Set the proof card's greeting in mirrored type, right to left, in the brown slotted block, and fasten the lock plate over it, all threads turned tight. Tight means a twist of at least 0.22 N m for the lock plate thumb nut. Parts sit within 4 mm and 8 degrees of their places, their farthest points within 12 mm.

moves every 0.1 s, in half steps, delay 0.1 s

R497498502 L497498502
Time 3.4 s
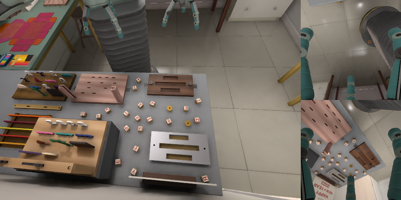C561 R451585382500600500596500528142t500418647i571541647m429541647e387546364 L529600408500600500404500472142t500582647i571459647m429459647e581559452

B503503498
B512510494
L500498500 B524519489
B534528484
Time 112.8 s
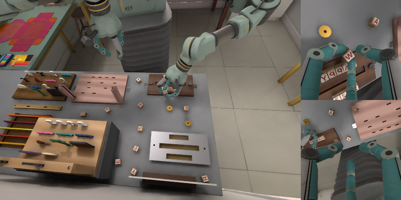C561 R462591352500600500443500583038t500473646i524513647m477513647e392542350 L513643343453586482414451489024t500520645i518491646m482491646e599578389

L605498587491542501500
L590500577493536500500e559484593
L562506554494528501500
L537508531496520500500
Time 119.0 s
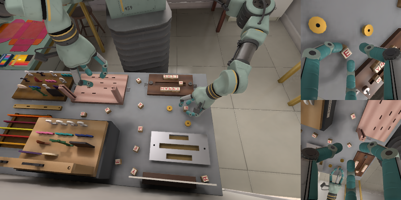C561 R446591324500600500527500596038t500473646i524513647m477513647e383545354 L531653323451587507414450511038t500527646i524486646m477486647e589581380

Li496502500
Lt500499500i498501500m501501499
Lt500497499i496503498m505503498
Lt500496499i495503498m506503498
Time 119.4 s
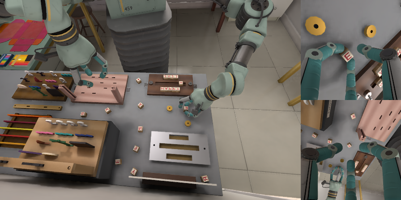C561 R446591324500600500527500596038t500473646i524513647m477513647e383545354 L530655323450587507414450511029t500522646i520488647m481489646e588581380

L501496502
L502492503
L504488502
L508476502i496501499
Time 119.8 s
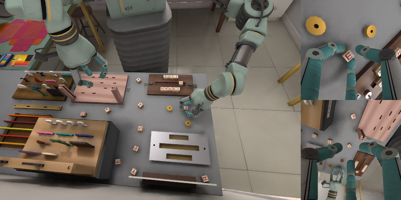C561 R446591324500600500527500596038t500473646i524513647m477513647e383545354 L531654323450587507414450511024t500518645i519490646m483491646e589581380

L514464501t500502501i498499501m499498501
L519456500
L517458502
L512472500m501499500
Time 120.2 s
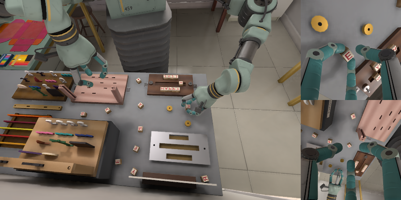C561 R446591324500600500527500596038t500473646i524513647m477513647e383545354 L533648322450587507414450511026t500520646i519489647m481490647e591577381

Li498500500
hold
Li497501499
Li497501499m502500499
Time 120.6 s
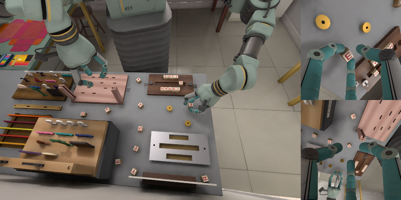C561 R446591324500600500527500596038t500473646i524513647m477513647e383545354 L535646322450587507414450511027t500520646i519489647m481489647e591576381

L498496504
L493490509502492496500m503500499
L487484517508482490500m503500499
L478484525519460482500i497501499
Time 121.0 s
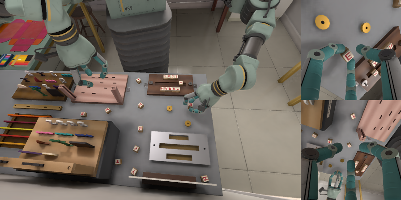C561 R446591324500600500527500596038t500473646i524513647m477513647e383545354 L534645323451587507413451508026t500520646i518489647m481489647e591575381

L469488534530440473500
L464492537534424466500
L461494539534418464500i497501498m504501498
L461494539530412461500
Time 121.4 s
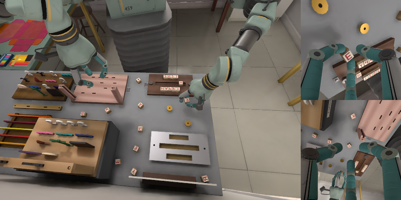C561 R446591324500600500527500596038t500473646i524513647m477513647e383545354 L529644329465594507411469466026t500520646i518489647m481489647e589568379

L459494541526410461500
L460494542521408460500
L460494542516406460500
L460494542511406459500i496501499m504501499
